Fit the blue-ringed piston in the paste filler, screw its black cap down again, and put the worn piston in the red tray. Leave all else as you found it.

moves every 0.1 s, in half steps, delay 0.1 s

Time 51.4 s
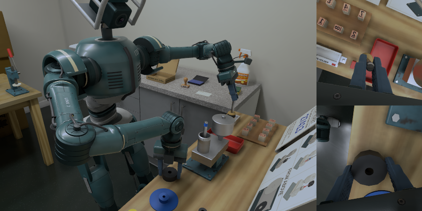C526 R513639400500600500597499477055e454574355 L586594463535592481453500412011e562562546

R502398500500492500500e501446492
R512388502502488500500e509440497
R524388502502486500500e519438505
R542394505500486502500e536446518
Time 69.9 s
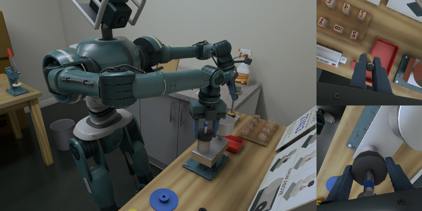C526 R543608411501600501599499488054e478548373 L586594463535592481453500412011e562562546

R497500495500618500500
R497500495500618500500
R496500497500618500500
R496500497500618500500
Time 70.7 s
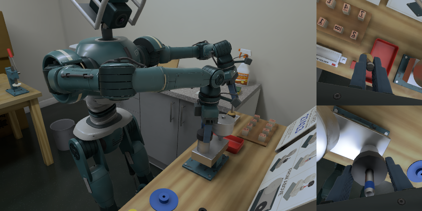C526 R543608411501600500476501403054e478543374 L586594463535592481453500412011e562562546

R496500497500618500500
R496500497500618500500
R496500499500618500500e497478506
R496500499500618500500
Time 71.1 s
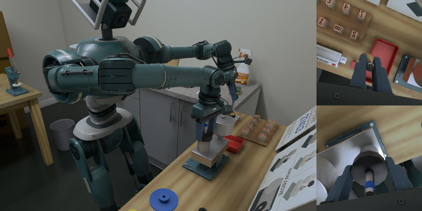C526 R543608411501600500412501453054e478540375 L586594463535592481453500412011e562562546

R496500499500620500500
R498500498500618500500
R498500498500618500500
R498500498500608500512
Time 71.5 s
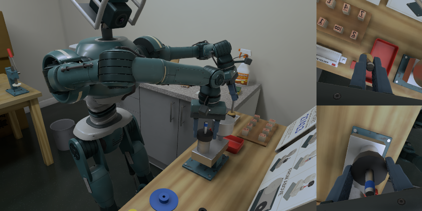C526 R543608411500600500403500525054e478537376 L586594463535592481453500412011e562562546

R498500498500570500500
R498498500500530498500
hold
R500500500500502500500
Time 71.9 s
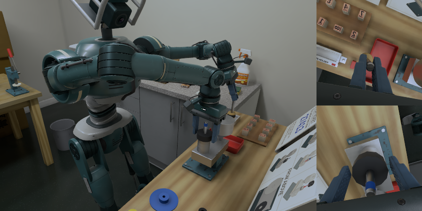C526 R543608411501600500429500570066e477535377 L586594463535592481452500412011e562562546

hold
hold
hold
hold
R500500500500450500500
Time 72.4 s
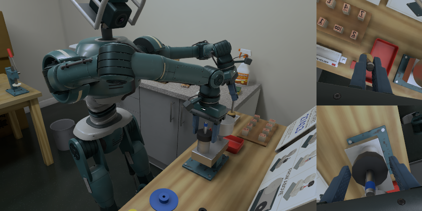C526 R543608411501600500429500571066e478535377 L586594463535592481453500412011e562562546

R500500500500400500500
R500500500500378500500
R500500500500376500500
R500500500500376500500
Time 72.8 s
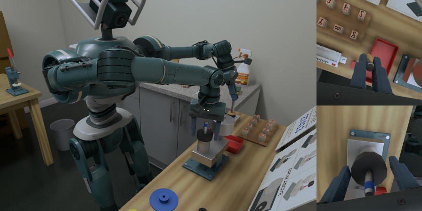C526 R543608411501600501401501510066e478539375 L586594463535592481453500412011e562562546

R500500500500378500500
R500500500500376500500
R500500500500374500500e502510498
R500500500500376500500
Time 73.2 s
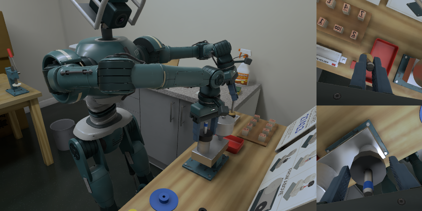C526 R543608411500600501430501429066e478542374 L586594463535592481453500412011e562562546

R500500500500376500500
R500500500500376500500
R500500500500378500500
R500500500500376500500
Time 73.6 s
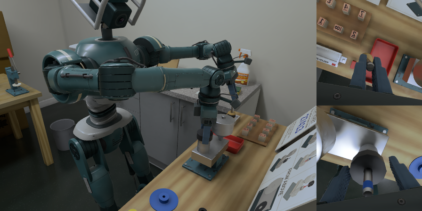C526 R543608411500600501512500401066e478545373 L586594463535592481453500412011e562562546

R500500500500376500500
R500500500500376500500
R500500500500376500500
R500500502500376500500
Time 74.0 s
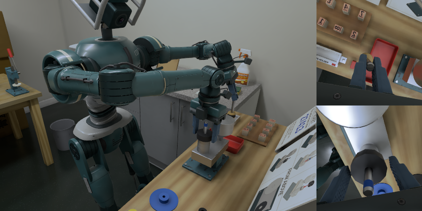C526 R543608411500600500585500447066e478548373 L586594463535592481453500412011e562562546

R500500500500376500500
R500500500500378500500
R500500500500378500500e500500500
R500500500500378500500
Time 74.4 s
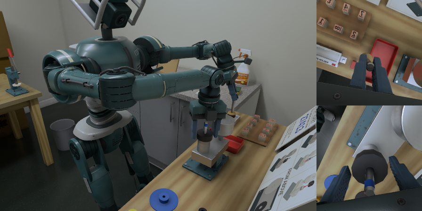C526 R543608411501600500594499533066e478550372 L586594463535592481453500412011e562562546

R500500500500386500460
R500500500500426500460
R500500500500470500460
R498500500500494502460
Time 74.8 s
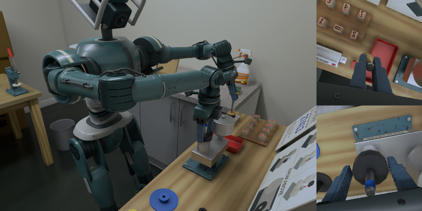C526 R543608411501600501554499584055e478551372 L586594463535592481453500412011e562562546

R498500498500500502490
R498500498500502500490
R498500498500502500490
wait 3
R498500498500548502500
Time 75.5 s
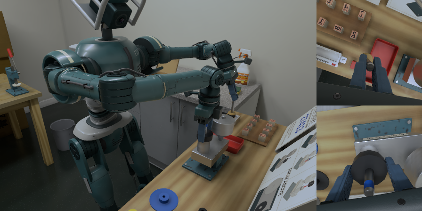C526 R543608411501600501553499585055e478551372 L586594463535592481453500412011e562562546

R498500498500596502500
R498500498500618500500
R498500498500620500500
R498500498500622502500
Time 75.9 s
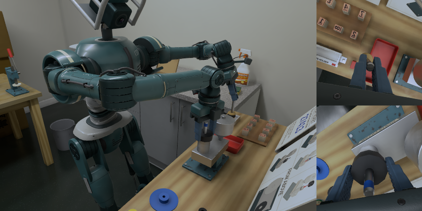C526 R543608411501600501589499546055e478550372 L586594463535592481453500412011e562562546

R498500498500622500500
R498500498500620500500
R498500498500622500500e498484502
R498500498500620500500
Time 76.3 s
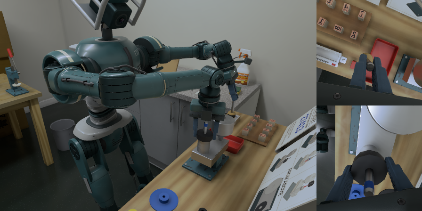C526 R543608411501600500592499462055e478549373 L586594463535592481453500412011e562562546

R498500498500620500500
R498500498500620500500
R498500498500620500500
R498500498500620500500
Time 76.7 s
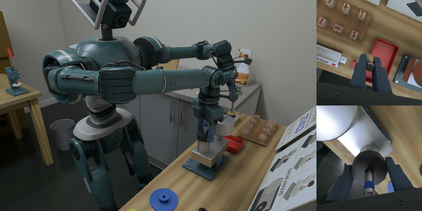C526 R543608411501600500521500402055e478545374 L586594463535592481453500412011e562562546

R498500498500620500500
R498500498500620500500e497480504
R498500498500622500500
R498500498500620500500
